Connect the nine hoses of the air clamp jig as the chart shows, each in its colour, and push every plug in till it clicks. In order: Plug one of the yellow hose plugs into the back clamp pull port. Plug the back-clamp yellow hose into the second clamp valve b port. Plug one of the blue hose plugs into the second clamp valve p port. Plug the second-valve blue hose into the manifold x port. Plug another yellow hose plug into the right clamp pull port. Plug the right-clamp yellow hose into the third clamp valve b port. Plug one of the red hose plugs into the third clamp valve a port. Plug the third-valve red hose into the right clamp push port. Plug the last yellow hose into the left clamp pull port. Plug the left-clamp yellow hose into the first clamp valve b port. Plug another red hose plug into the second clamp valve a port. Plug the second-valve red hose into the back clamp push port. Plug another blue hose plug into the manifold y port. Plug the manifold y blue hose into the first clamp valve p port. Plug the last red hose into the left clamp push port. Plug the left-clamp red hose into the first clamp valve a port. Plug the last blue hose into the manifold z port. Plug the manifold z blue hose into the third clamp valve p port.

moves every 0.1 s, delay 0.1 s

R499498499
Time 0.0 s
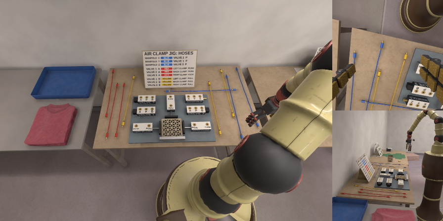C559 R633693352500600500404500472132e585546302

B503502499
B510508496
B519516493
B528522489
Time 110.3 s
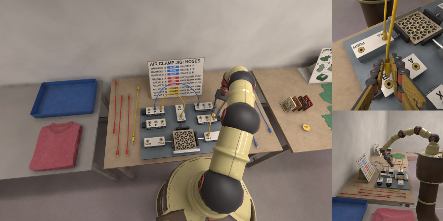C559 R589743387470569434409500541015e582626359

R501507503
R502515507
R502517505
R501513503
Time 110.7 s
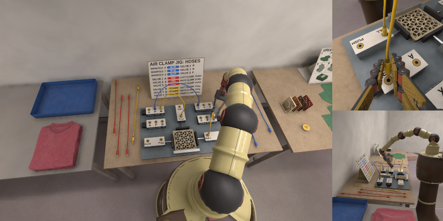C559 R590749390470568433409500541015e582634360

R500506499
R499502497
hold
hold
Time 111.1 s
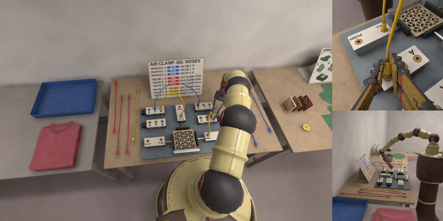C559 R590750390470569434409500541015e582636360

hold
R500500500
R501501502
R502500505
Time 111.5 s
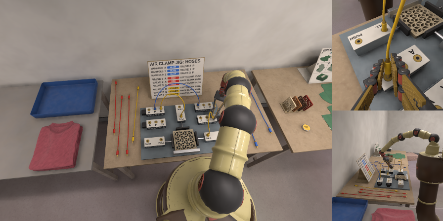C559 R590751391470568433409500541015e582638360

R504499508
R505499511
R505501511
R503504507
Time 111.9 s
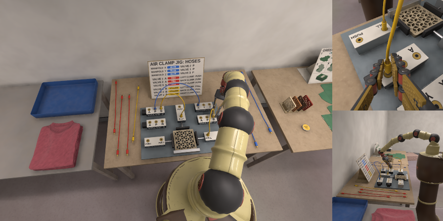C559 R592750395470568433409500541015e583642361

R501506501
R499506498
R499508497
R498510496
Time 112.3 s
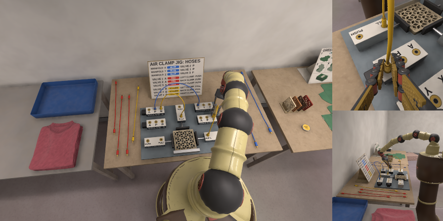C559 R593751396470568433409500541015e583644362

R498510495
hold
hold
R499501498
R499498499
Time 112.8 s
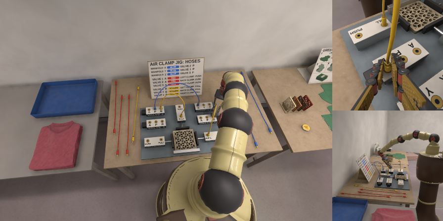C559 R592752395470568433409500541015e583644361

R499497500
hold
hold
hold
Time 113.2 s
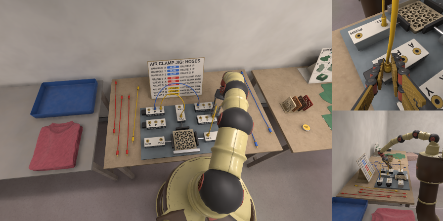C559 R592752395470568433409500541015e582643361

hold
R500495500
R500494501
hold
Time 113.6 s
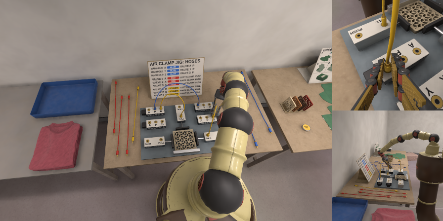C559 R592752394470568433409500541015e582643360

hold
hold
R499498498500500500500
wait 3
R499498498500500500514
hold
hold
